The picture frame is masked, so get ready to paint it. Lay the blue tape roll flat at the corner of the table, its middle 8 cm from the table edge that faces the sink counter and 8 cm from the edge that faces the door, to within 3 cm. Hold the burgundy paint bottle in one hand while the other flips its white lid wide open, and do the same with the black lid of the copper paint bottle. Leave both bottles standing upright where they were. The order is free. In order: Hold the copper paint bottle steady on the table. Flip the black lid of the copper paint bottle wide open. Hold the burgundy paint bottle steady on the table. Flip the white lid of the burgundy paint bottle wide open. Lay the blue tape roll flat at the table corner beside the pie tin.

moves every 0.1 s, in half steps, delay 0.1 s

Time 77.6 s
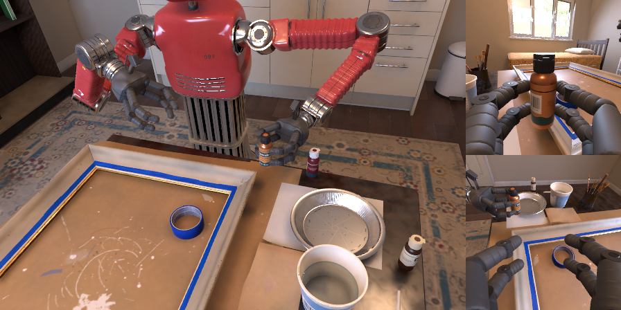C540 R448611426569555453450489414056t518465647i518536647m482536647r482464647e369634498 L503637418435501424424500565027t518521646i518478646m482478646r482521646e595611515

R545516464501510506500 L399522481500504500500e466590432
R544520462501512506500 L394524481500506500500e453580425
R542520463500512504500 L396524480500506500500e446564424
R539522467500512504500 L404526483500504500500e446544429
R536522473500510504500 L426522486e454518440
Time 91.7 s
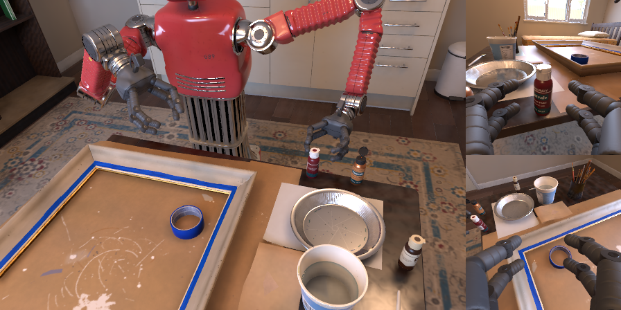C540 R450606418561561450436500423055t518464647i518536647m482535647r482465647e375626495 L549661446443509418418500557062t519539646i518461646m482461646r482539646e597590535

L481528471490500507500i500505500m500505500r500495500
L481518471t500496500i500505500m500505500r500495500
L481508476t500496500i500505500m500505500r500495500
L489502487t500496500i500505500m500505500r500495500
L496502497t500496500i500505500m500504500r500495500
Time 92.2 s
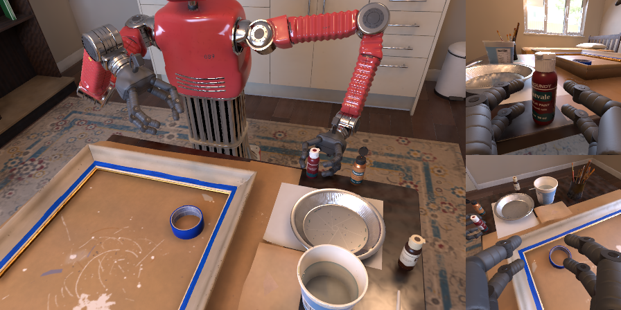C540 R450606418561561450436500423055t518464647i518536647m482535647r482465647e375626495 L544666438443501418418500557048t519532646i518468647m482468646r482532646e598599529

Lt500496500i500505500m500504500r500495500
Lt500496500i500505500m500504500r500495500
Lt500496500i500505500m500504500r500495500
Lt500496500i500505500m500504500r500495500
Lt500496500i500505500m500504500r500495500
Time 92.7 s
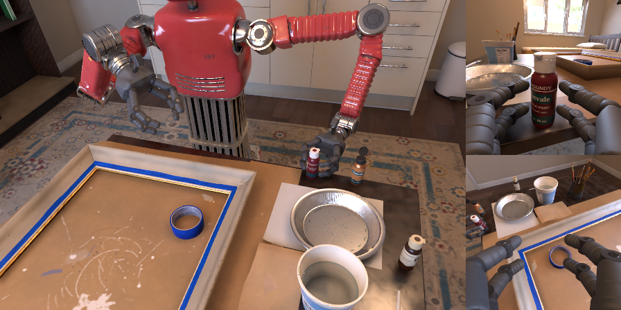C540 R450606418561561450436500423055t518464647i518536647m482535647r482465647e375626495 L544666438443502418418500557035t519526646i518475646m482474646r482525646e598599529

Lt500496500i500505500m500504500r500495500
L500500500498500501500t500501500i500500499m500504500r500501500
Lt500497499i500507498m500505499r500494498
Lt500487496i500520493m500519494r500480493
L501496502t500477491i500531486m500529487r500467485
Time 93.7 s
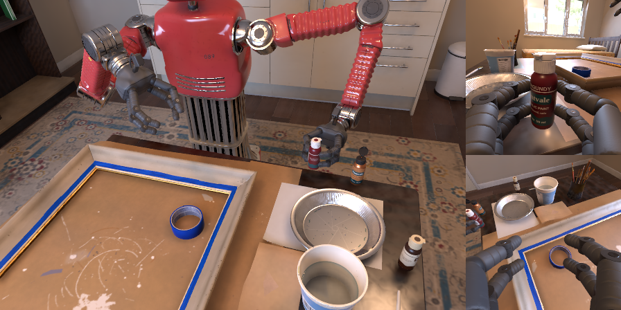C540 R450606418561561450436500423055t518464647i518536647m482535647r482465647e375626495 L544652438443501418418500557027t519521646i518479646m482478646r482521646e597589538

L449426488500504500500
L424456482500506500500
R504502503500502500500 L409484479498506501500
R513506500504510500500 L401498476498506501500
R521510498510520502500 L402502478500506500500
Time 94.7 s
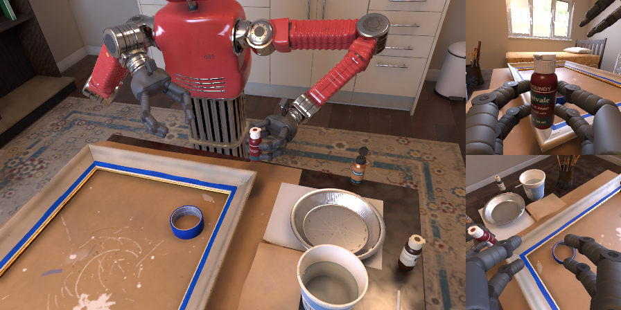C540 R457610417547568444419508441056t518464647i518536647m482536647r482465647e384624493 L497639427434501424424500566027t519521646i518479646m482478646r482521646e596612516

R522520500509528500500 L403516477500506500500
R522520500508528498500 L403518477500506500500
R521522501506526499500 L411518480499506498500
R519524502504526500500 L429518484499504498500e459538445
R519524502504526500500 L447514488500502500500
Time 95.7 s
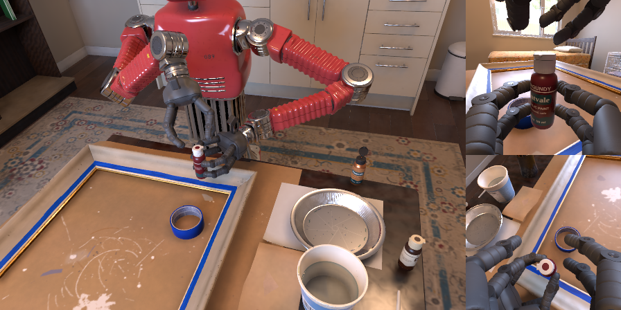C540 R465620416522573436403514482056t518464647i518536647m482536647r482465647e396624492 L466645420430501429429500570027t519521646i518479646m482478646r482521646e581633494

hold
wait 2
R500516504500500496500t500503500i500496500m500496500r500504500
R498530505499500489500t500507500i500493500m500493500r500507500e482528504
R497540504501500488500t500510500i500490500m500490500r500510500e480532505
R499538503502500490500t500511500i500489500m500489500r500512500
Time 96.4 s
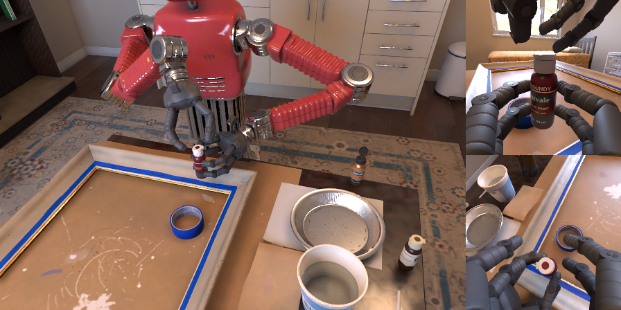C540 R465625416526572436403519482047t518469647i518531647m482531647r482469647e393630493 L466645420430501429429500570027t519521646i518479646m482478646r482521646e581633494

R502526504t500511500i500488500m500488500r500512500
R499514503t500511500i500489500m500489500r500506500
R500506500t500505500i500494500m500495500r500506500
Rt500501500i500498499m500498499r500503499
R501502502t500504498i500491496m500489496r500512496
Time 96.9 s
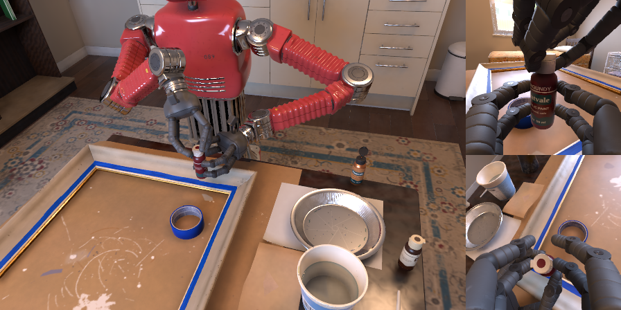C540 R465630416528572436404522482018t518483647i518517647m482520647r482480647e392633494 L466645420430501429429500570027t519521646i518479646m482478646r482521646e581633494

Rt500512495i500482492m500479492r500521491
Rt500518491i500474487m500470485r500530485
Rt500516492i500478488m500466483r500532483
Rt500507496i500489494m500471486r500527487 Lt500477490i500534484m500533484r500467484
Rt500500499i500499500m500481493r500518493
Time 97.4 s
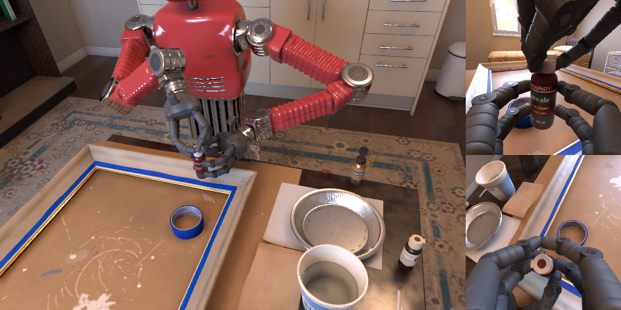C540 R465630416528572436404521482000t518492642i518503641m482520647r482483646e392633494 L466645420430501429429500570027t518522646i518479646m482478646r482521646e581632494

Rt500493502i500509504m500491497r500508498
R501500502500500496500t500491503i500512505m500494498r500504499
R498498501501500488500
R496496502504500480500t500504499i500495498m500483494r500516494
R495496503504498478500t500517492i500478488m500469485r500530485
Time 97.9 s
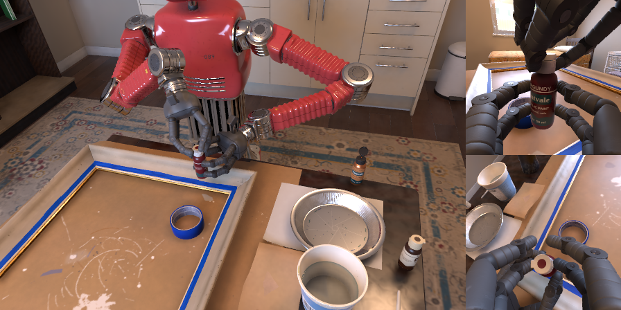C540 R465629416530571436405525482013t518484645i518513645m482521647r482482647e392634494 L466645420430501429429500570027t518522646i518479646m482478646r482521646e581632494

R496494502504498478500t500526485i500465476m500456473r500543472
R498492501504500478500t500519489i500474482r500542473
R499490503503500479500t500511494i500485491m500463480r500535480
R502490504t500504498i500494497m500471487r500526487 Li500533484r500469486
R504492504500498491500t500497501i500503502m500480493r500517493
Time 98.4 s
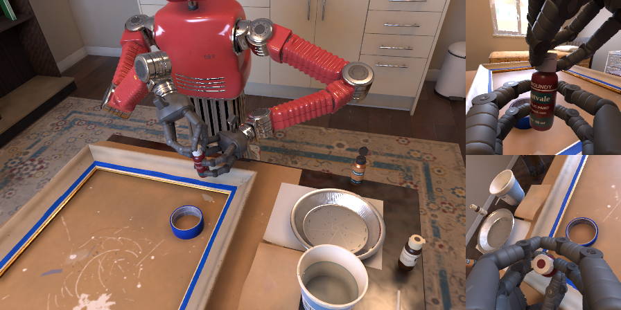C540 R463628416543567439411542483000t518492642i518503640m482522647r482483647e390640496 L466644420430502428428501570027t518522646i518479646m482478645r482520645e582632494

R504492504t500491503i500512505m500490497r500506497
Rt500490503i500513505m500491497r500504498
R501500502501500497500t500498501i500504501m500488496r500506498
Rt500513494i500483491m500473488r500521490
Rt500525487i500467479m500460476r500534478
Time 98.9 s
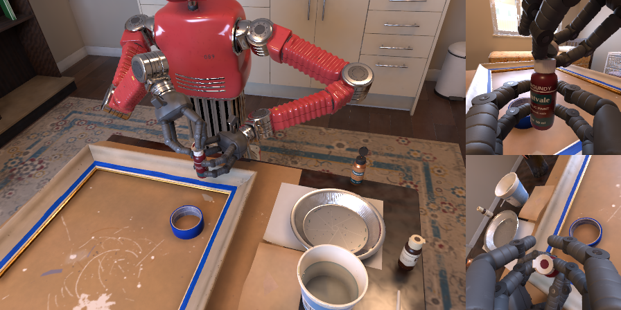C540 R464627416545565439412545483012t518485644i518512644m482519646r482487645e390640496 L466645420430501429429500570027t518521645i518479646m482478646r482521645e582633495

Rt500523487i500469479m500457473r500537475
R497494504500500504500t500510495i500485491m500468483r500526485
R492488502498500510500t500494502i500507503m500489496r500506497
R487484500497500517500t500484505i500521508m500504501r500492501
R477486498496502524500t500484505i500522507m500506501r500490501
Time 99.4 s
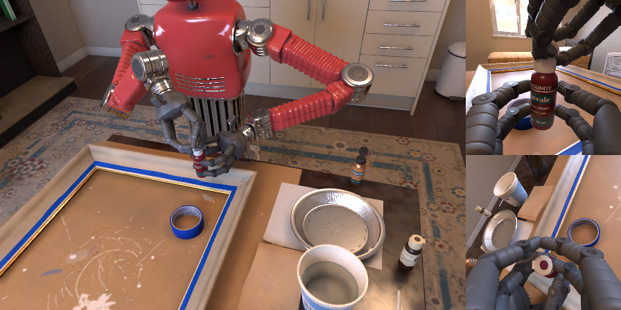C540 R463626416542567439410541482000t518490642i518505640m482516645r482486646e389637495 L466644420430500429429500570027t518522646i518479646m482478646r482521645e581633494

R472490498494500528500i500516505m500508502r500489502 L503504501500500500500
R472498498496500527500t500497501m500504501r500494501
R474500497496502527500i500501500m500501500e490466494
R480502496496502522500t500501500r500501500
R486502498496500518500
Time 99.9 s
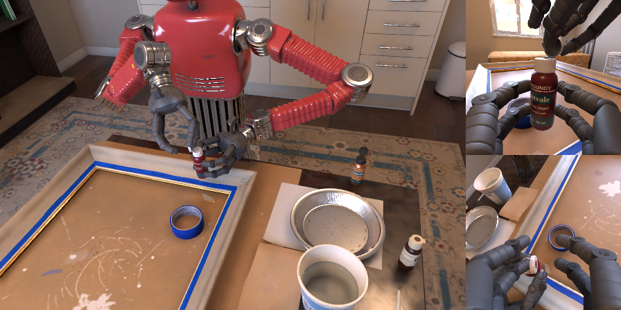C540 R455624415524572435403517482031t518476647i518523647m482522647r482475647e387629493 L466645420430501429429500570027t518522646i518479646m482478646r482521645e581633494

R491504500498500514500r500503500
Rr500503499
R501498502499500503500t500501500i500499500
R506486504499500503500r500503499
R512478505500500504500r500503499
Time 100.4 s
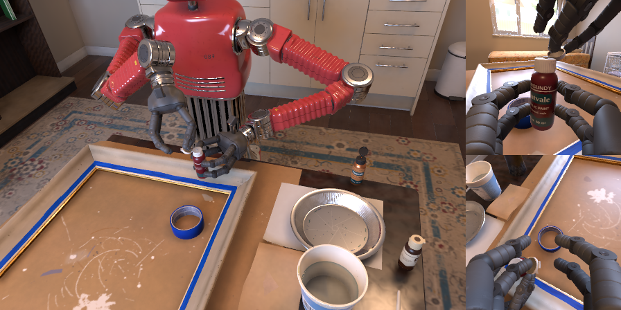C540 R454624414518573434402508482030t518477647i518523646m482522647r482477646e388626493 L466645420430501429429500570027t518522646i518479646m482478646r482521645e581633494

R509484504r500501500
R502496504
Rr500499500
R501500502
Rr500499500
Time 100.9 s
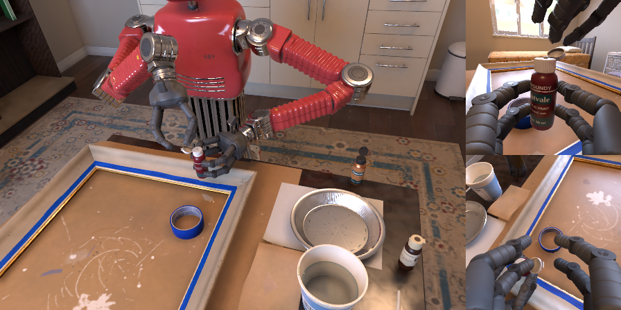C540 R455621415517574435402507482029t518478647i518522646m482522647r482478646e389624492 L466645420430501429429500570027t518522646i518479646m482478646r482521645e581633495

R501500502i500501500m500501500
R498482510t500496500i500504500m500504500r500496500 L519498506
R494456523t500493500i500508500m500508500r500492500 L549492513500498500500
R479442539504498503500t500490500i500510500m500510500r500489500 L577486520500494500500
R460450554510496506500t500490500i500510500m500511500r500489500e472464498 L590482524500494500500
R445460559513494509500i500507500m500507500e450454503 L598484525500494500500
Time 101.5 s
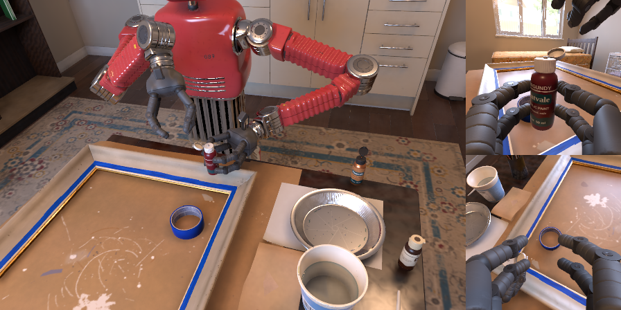C540 R453613419517574435402506481042t518471647i518529646m482529647r482471646e388621492 L476643422431501427427500569027t518522646i518479646m482478646r482521645e588627502

R437468563517494512500e435440508 L602486525500494500500
R442474558516494510500e432436512 L602488525500494500500
R455484545513494509500e446448513 L600492526500494500500
R471492528510496506500e467464510 L601496523498492501500
L604498524498492501500
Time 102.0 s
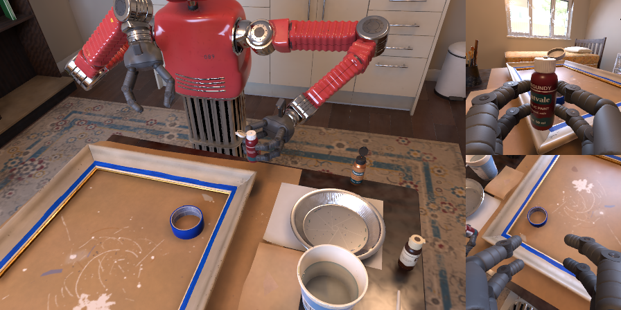C540 R437605435513584447403500476055t518464647i518535646m482535647r482464646e371606495 L506639429436501423423500564027t518522646i518479646m482478646r482521645e598600526

L604500524500494500500
L602500525500494500500
L599508524500492500500
L597518523500492500500
L575540516
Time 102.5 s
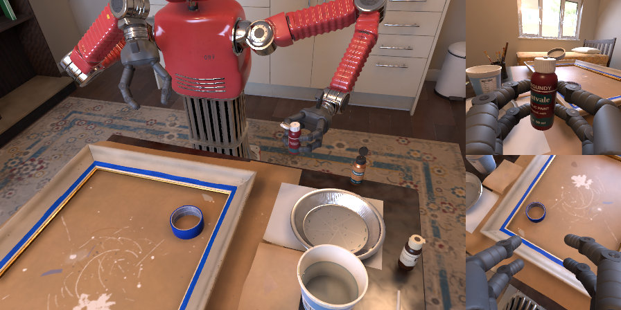C540 R437605436513584448403500476055t518464647i518535646m482535647r482464646e371606495 L534640435442501419419500558027t518522646i518479646m482478646r482521645e596585539

L547566510
L522582504498498501500
L508584503
R499500503 L501572502500498500500
L500554500
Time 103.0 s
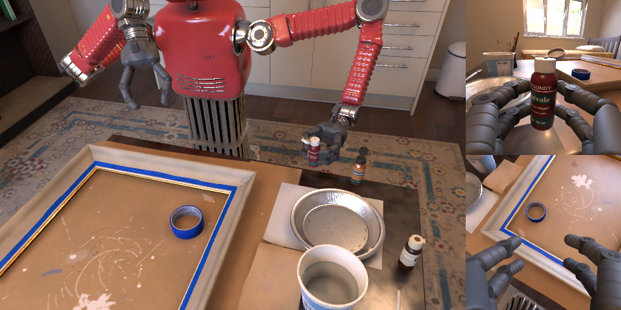C540 R437605436513584448403500476055t518464647i518535646m482535647r482464646e371606495 L543656437443500418418500557027t518522646i518479646m482478646r482521645e598593533

L500538500
L499528503
L499516503
hold
hold
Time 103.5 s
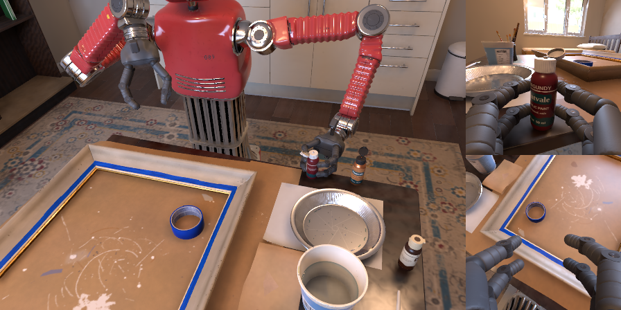C540 R437605436513584448403500476055t518464647i518535646m482535647r482464646e371606495 L543666437443501418418500557027t518522646i518479646m482478646r482521645e598599528

hold
Le504504512
L501502502e505510520
Le504510518
Le504510521
hold
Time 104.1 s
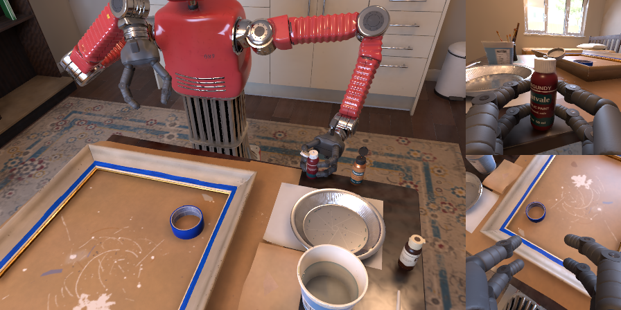C540 R437605436513584448403500476055t518464647i518535646m482535647r482464646e370605495 L543666437443501418418500557027t518522646i518479646m482478646r482521645e599602531

Le504508516
Lt500476489m499534483r499469486e505514522
L500502500e505514522
Le503512519
Le503512519
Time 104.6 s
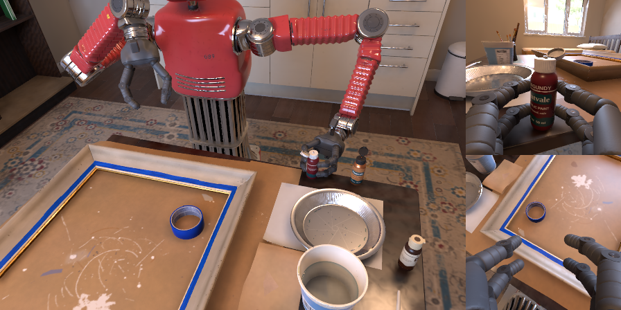C540 R437605436513584448403500476055t518464647i518535646m482535647r482464646e370605495 L543666437443501418418500557027t518521645i518479646m482478646r482521645e600606536

Le503512519
Le503512519
Le502518521
Le501518520
Le501520524
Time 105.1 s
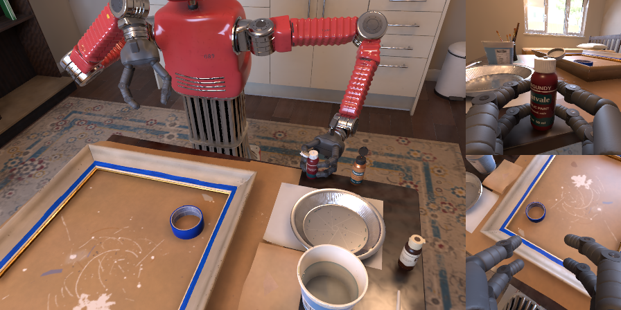C540 R437605436513584448403500476055t518464647i518535646m482535647r482464646e370606495 L543666437443501418418500557026t518521645i518479646m482478646r482521645e600610540

L501502502e501518524
Le501518524
Le500520522
Lt500486495i500520493m500520492r500482494
Lt500499500i500502500m500502500r500498500e500504509
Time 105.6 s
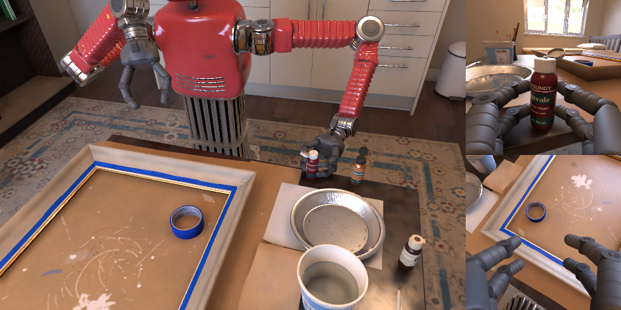C540 R437605436513584448403500476055t518464647i518535646m482535647r482464646e370605495 L543666437443501418418500557027t518521645i518479646m482478646r482521645e601615545

Lt500501500i500499500m500499500r500501500
hold
Lt500500499
Lt500501500i500500499m500500499r500500499
Lt500504500i500497500m500496500r500504500
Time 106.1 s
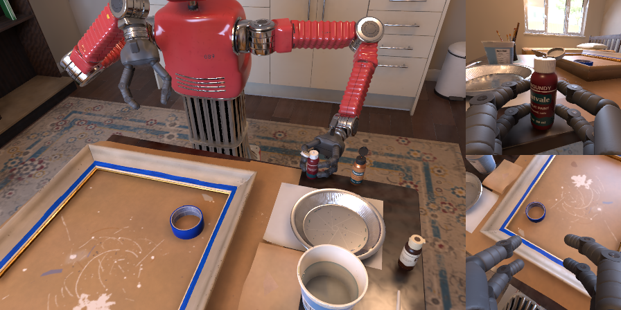C540 R437605436513584448403500476055t518464647i518535646m482535647r482464646e370605495 L543666437443501418418500557031t518524646i518477646m482476646r482523646e601615546

Lt500510500i500490500m500491500r500510500
Lt500512501i500486501m500488501r500513501
Lt500510501m500489501r500512501
hold
Lm500497500r500503500
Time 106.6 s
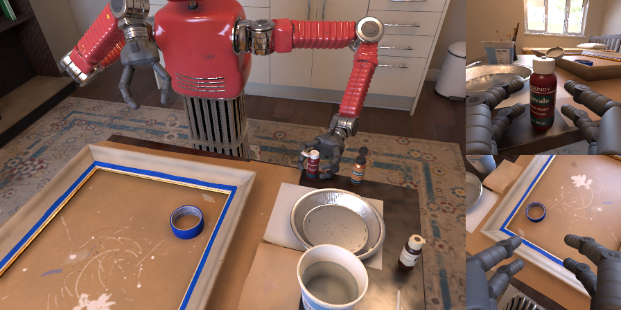C540 R437605436513584448403500476055t518464647i518535646m482535647r482464646e370605495 L543666437443501418418500557057t518537647i518464647m482464647r482536647e601615545

hold
hold
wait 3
L501502502
R492502506 L508500512
R475502517e470490511 L522494534
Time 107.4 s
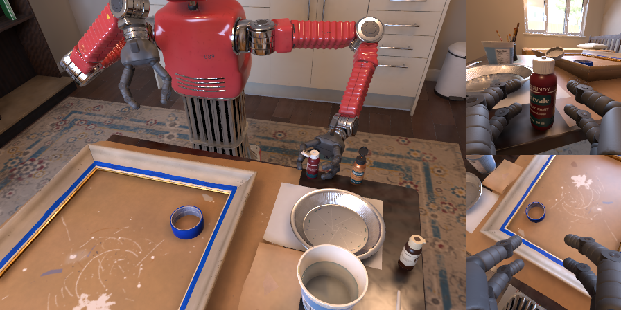C540 R436605436513584448403500476055t518464647i518535646m482535647r482464646e370606495 L544666438443501418418500557060t518538647i518462647m482462647r482538647e601615546

R460500527e445480521 L532480551500500500500
R456498533e441474525 L533464553
R457502530e442478527 L524444535502500499500
R458502528e446480527 L504420507504498500500
R455502527e446476531 L487404488506496499500
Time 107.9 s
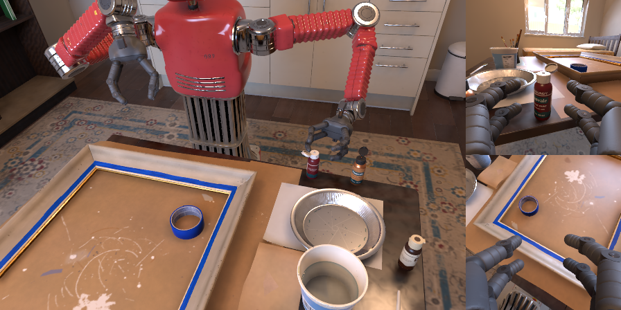C540 R425605444513584448403500476055t518464647i518535646m482535647r482464646e354601502 L550653447444503417417499556060t518538647i518462647m482462647r482538647e599606562

R458500528e446472536 L478398478508496498500
R469500522e462480528 L470414475510492497500e494484519
R486502512e482490513 L455442469516488496500e501516506
L445464467521486496500
L444480472522486495500e510566470
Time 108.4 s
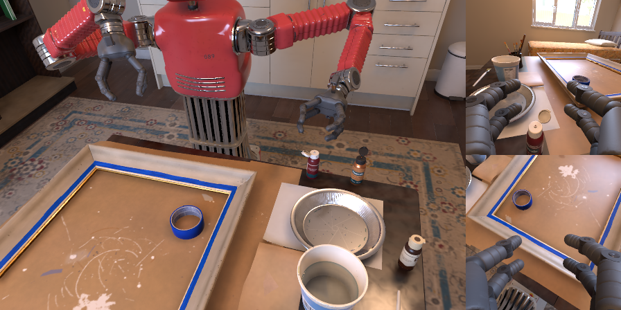C540 R418605448513584448403500476055t518464647i518535646m482535647r482464646e346597508 L540633439452516414412495548060t518538647i518462647m482462647r482538647e599606564

L444492477522488495500e510566453
L447500475522486495500e508546431
L449506474522486495500e507510416
L436502470526484494500e504478384
L424502464530482492500e494472349
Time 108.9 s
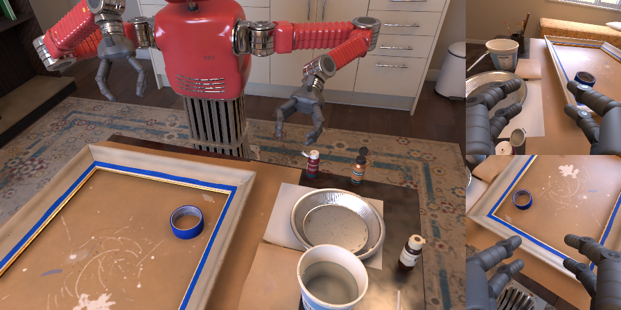C540 R418604448513584448403500476055t518464647i518535646m482535647r482464646e346597507 L525632432464537414407490534060t518538647i518462647m482462647r482538647e601614543

L417506459532480493500
R499504498 L419504458532478493500
L420504462532478493500
L418504461534478492500
L414506458534478492500
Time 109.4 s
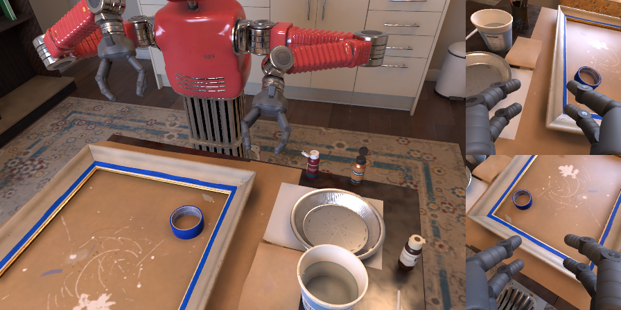C540 R418605448513584448403500476055t518464647i518535646m482535647r482464646e346597508 L503634421484564425401489512060t518538647i518462647m482462647r482538647e587608498

L409508456534478492500e387466364
L406514455534480492500
L406524455532482493500
L411536457526484494500
L417544459521486494500
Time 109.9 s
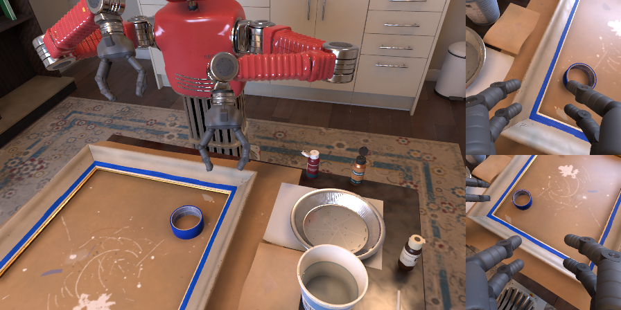C540 R418605448513585448403500476055t518464647i518535646m482535647r482464646e346597507 L478640409501585447400496491060t518538647i518462647m482462647r482538647e554603468

L421550463518488496500
L436546470513490498500
L453536479509494500500
L477518489504498500500
L494506496
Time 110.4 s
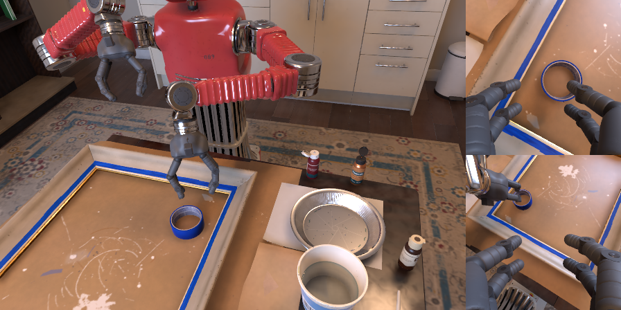C540 R418605448513585448403500476055t518464647i518535646m482535647r482464646e346597507 L463650402507591459401500483060t518538647i518462647m482462647r482538647e533605459

hold
hold
hold
hold
L478514491t500497500i500503500m500503500r500497500
L453528483t500495500i500505500m500505500r500495500
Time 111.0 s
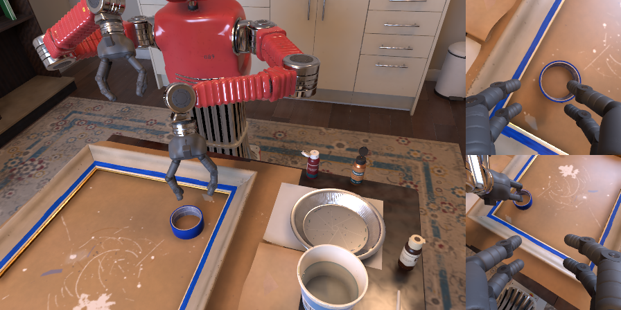C540 R418605448513585448403500476055t518464647i518535646m482535647r482464646e346597507 L462651401507591458401500483060t518538647i518462647m482462647r482538647e531606459

L443536480t500495500i500505500m500505500r500495500
L445536479t500495500i500505500m500505500r500495500
L453536479t500495500i500505500m500505500r500495500
L466538481t500495500i500506500m500505500r500495500
L482538482t500494500i500506500m500505500r500495500
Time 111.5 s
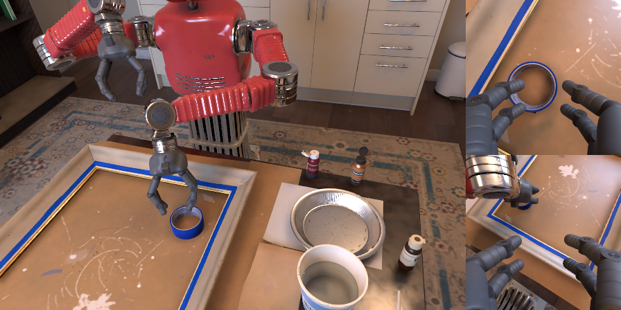C540 R418605448513585448403500476055t518464647i518535646m482535647r482464646e346597507 L448660395507591459401500483045t518530647i518469647m482469647r482531647e516610457

L495536485t500494500i500506500m500505500r500495500
L500532487t500494500i500506500m500505500r500495500
L503530487t500494500i500506500m500505500r500495500
L504518494t500494500i500506500m500505500r500495500
Lt500494500i500506500m500505500r500495500
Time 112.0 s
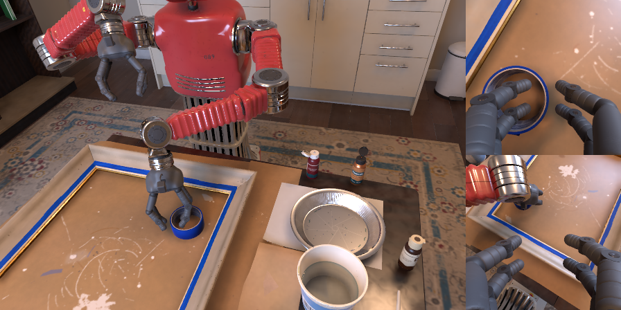C540 R418605448513585448403500476055t518464647i518535646m482535647r482464646e346597507 L447669391507591459401500483027t518521647i518478647m482476647r482524647e514614457

Lt500494500i500506500m500505500r500495500
Lt500494500i500506500m500505500r500495500
Lt500494500i500506500m500505500r500495500
Lt500494500i500506500m500505500r500495500
Lt500494500i500506500m500505500r500495500
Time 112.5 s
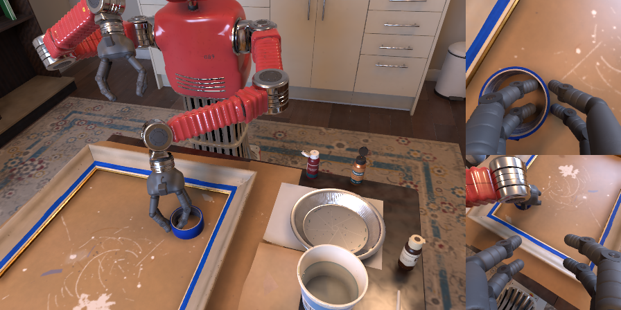C540 R418605448513585448403500476055t518464647i518535646m482535647r482464646e346597507 L447669391507591458401500483009t518511647i518487647m482484647r482517647e514614457

Lt500499500i500502500m500505500r500495500
Li500501499m500505500r500495500
Lm500505500r500495500
Lm500506500r500495500
L501498502t500498499i500502499m500501499r500499499
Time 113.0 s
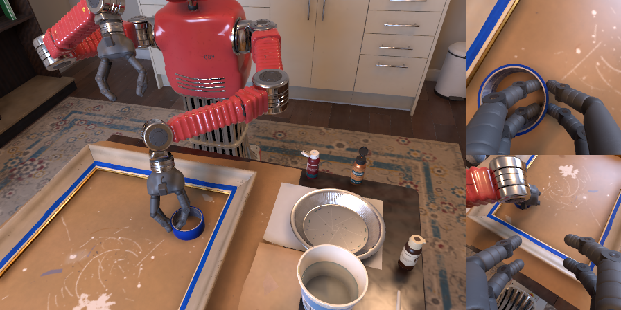C540 R418605448513585448403500476055t518464647i518535646m482535647r482464646e346597507 L447669391507591458401500483006t518510647i518488647m482490647r482510647e514614457

L500482504t500489495i500515494m500514493r500487493
L498466510t500481490i500527486m500526485r500474485
L497456513t500476486i500535478m500534478r500466479
L497452513i500533479r500468480
L498458510
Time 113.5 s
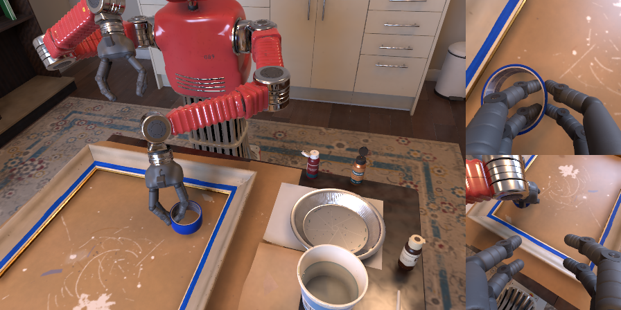C540 R418605448513585448403500476055t518464647i518535646m482535647r482464646e346597507 L447661392507591458401500483000t519507646i518491646m482492646r482507645e515610457

L499468507
L498482505
L500494504
hold
hold
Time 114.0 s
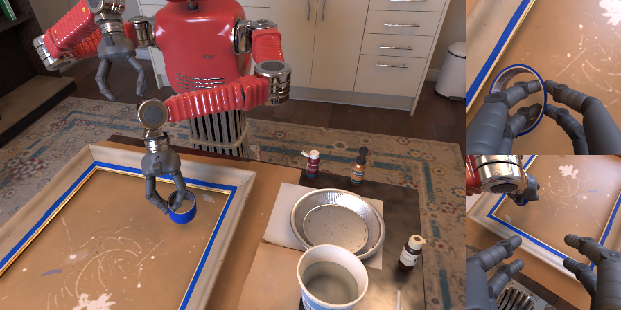C540 R418605448513585448403500476055t518464647i518535646m482535647r482464646e346597507 L447656394507591458401500483000t519507645i518491646m482492646r482507645e515608457

L530488503500490500500
L564476503500478500500
L590466506500472500500
L598466509500470500500
L602468507500468500500e563476513
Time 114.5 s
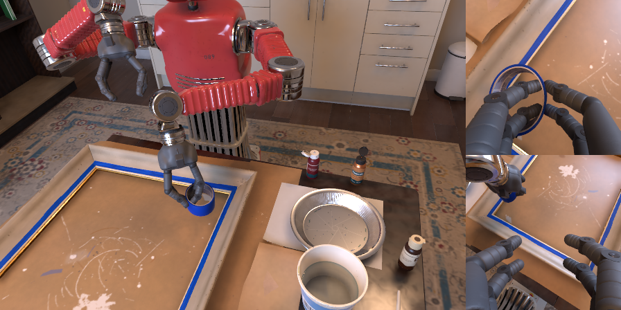C540 R418605448513585448403500476055t518464647i518535646m482535647r482464646e346597507 L464649395515591460407500464000t519507645i518491646m482492646r482507645e527605458

L606474507502466499500
L607482509502466499500
L608492506499464498500
L608496506499464498500i500533479r500470481
L611498507502464499500
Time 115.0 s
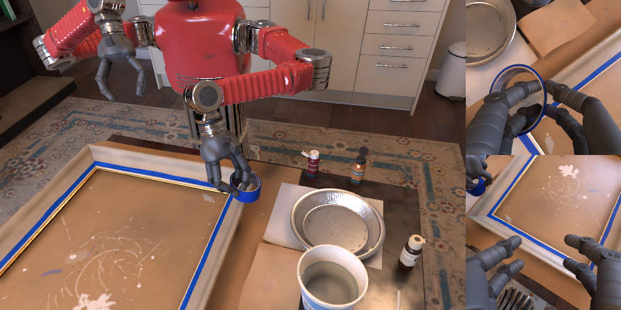C540 R418605448513585448403500476055t518464647i518535646m482535647r482464646e346597508 L494645396527590467423500436000t519507645i518491646m482492646r482507645e545603463

L611498507500466500500
L611500507500466500500
L613500506500464500500
L608500506502466499500
L608502506501466497500
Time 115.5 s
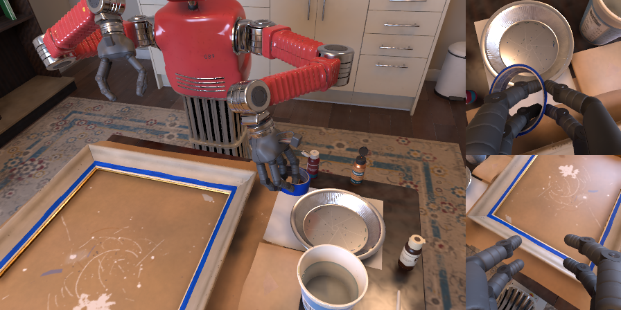C540 R418605448513585448403500476055t518464647i518535646m482535647r482464646e346597508 L526644398536591478448500414000t519507645i518491646m482492646r482507645e559604471

L606502507499466498500
L609500508500464500500
L609500508500466500500
L608500506499466498500e523494520
L610500505499466498500e520492517
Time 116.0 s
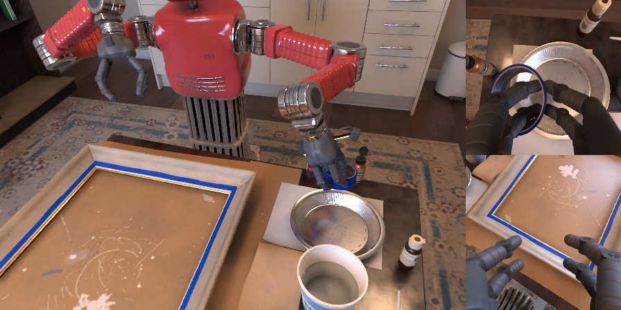C540 R418605448513585448403500476055t518464647i518535646m482535647r482464646e346597508 L556644399541591491479500402000t519507645i518491646m482492646r482507645e568605477

L613500506500464500500
L611504507500466500500
L606506507499468498500
L600516508499468498500i500533478r500470482
L570542505499478498500
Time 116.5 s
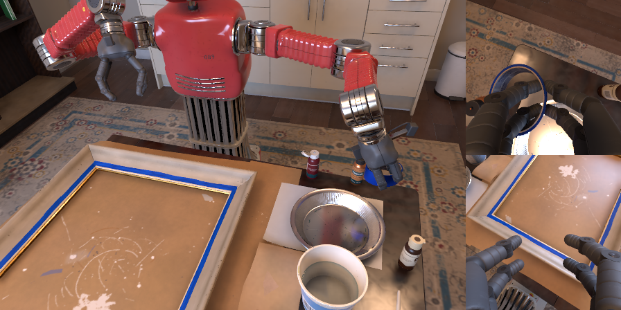C540 R418605448513584448403500476055t518464647i518535646m482535647r482464646e346597507 L586646401542591505512500401000t519507645i518491646m482492646r482507645e570605479

L539566503499488498500
L517572503
L505568502
L498558501500500500500
L498548501
